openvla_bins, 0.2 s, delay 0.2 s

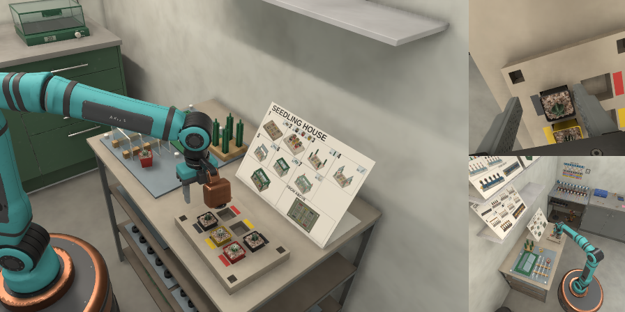R -108 116 1091, -4 81 59, 85 -28 44, 59. Base. Camera 865, 4 -80 -60

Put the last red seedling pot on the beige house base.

105 108 150 127 134 132 137 128 128 128
